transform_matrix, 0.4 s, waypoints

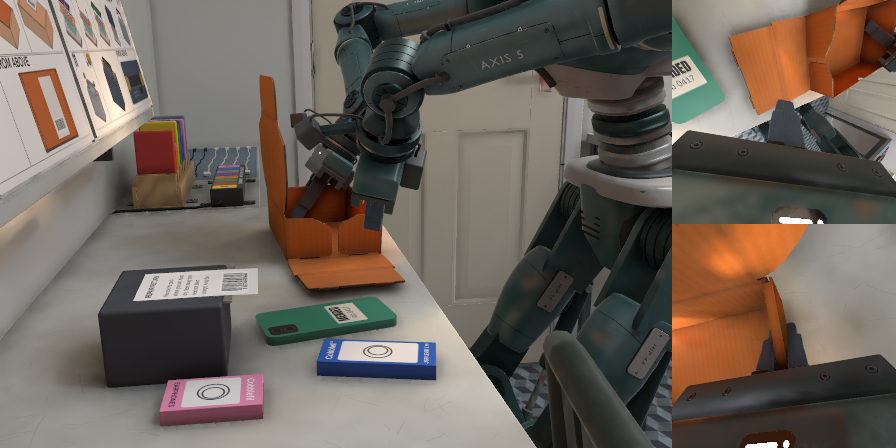R 484 -114 21, 59 4 -80, 3 -100 -2, 9. L 429 219 92, -1 -57 -82, -39 -76 53, 0. Base. Camera 612 1005 302, -17 -95 -26, -98 18 -3
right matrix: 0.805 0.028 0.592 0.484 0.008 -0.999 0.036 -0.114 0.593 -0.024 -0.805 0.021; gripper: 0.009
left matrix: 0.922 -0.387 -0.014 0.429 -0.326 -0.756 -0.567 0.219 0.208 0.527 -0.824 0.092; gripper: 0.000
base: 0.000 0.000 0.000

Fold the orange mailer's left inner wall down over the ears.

right matrix: 0.806 0.027 0.591 0.485 -0.053 -0.992 0.117 -0.116 0.589 -0.126 -0.798 0.021; gripper: 0.000
left matrix: 0.994 -0.112 0.005 0.424 -0.080 -0.735 -0.673 0.243 0.079 0.669 -0.739 0.080
